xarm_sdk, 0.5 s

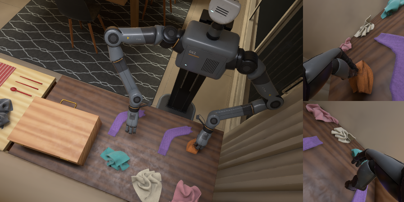R 491 -253 916, 3 0 -100, 99 15 3, 60, tips 17 8 123, 27 85 125, 6 85 124, -16 85 121. L 442 165 855, 16 -2 -99, -98 9 -16, 0, tips 14 -40 124, 23 -47 124, 6 -52 126, -13 -48 121. Base. Camera 861 -95 2074, -45 -9 -89, -34 94 8
right.set_servo_cartesian([491.0, -252.8, 915.9, 178.6, 0.3, 98.8])
right.set_gripper_position(533)
right.move_thumb(17.0, 8.2, 123.1)
right.move_index(27.0, 84.9, 124.9)
right.move_middle(5.6, 84.9, 124.4)
right.move_ring(-16.0, 85.2, 121.4)
left.set_servo_cartesian([442.1, 164.7, 855.0, -170.6, -0.3, -95.0])
left.set_gripper_position(0)
left.move_thumb(14.5, -40.3, 124.0)
left.move_index(23.5, -47.1, 123.8)
left.move_middle(5.6, -52.4, 126.0)
left.move_ring(-12.6, -47.8, 121.1)
base.move(0.0, 0.0, 0.0)

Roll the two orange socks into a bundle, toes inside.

right.set_gripper_position(535)
right.move_thumb(16.9, 8.2, 123.1)
right.move_index(26.9, 84.9, 124.6)
right.move_middle(5.6, 84.3, 124.5)
right.move_ring(-16.2, 85.4, 121.4)
left.set_servo_cartesian([428.2, 165.6, 853.9, -173.2, -0.3, -95.4])
left.set_gripper_position(40)
left.move_thumb(16.8, -34.6, 123.6)
left.move_index(24.7, -60.3, 125.0)
left.move_middle(5.6, -58.6, 124.1)
left.move_ring(-13.9, -57.4, 121.0)
